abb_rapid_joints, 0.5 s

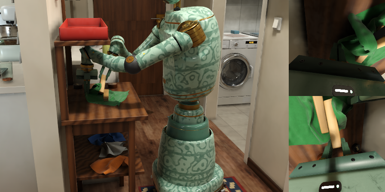R joints 48 18 -46 117 150 141 87, 495 -91 875, 41 4 -91, 91 5 42, 27. L joints 71 -1 -56 59 84 -118 -3, 592 16 828, 8 0 -100, -100 0 -8, 2. Torso joints 269. Base. Camera 572 1622 1324, -17 -93 -31, -98 18 0
T_ROB_R: MoveAbsJ [47.8,17.9,-46.5,117.1,149.7,141.3,86.6], vmax, fine, tool0;
T_ROB_R: g_MoveTo 27.3;
T_ROB_L: MoveAbsJ [70.9,-1.1,-56.4,58.5,83.6,-118.5,-3.5], vmax, fine, tool0;
T_ROB_L: g_MoveTo 2.0;
Set_torso [268.6];
Set_base [0.0,0.0,0.0];

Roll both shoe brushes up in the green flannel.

T_ROB_R: MoveAbsJ [47.8,17.9,-46.5,117.1,149.8,141.4,86.5], vmax, fine, tool0;
T_ROB_R: g_MoveTo 17.6;
T_ROB_L: MoveAbsJ [72.0,-2.1,-56.0,55.3,82.6,-116.9,-5.9], vmax, fine, tool0;
T_ROB_L: g_MoveTo 0.0;
Set_base [0.1,-0.1,0.0];
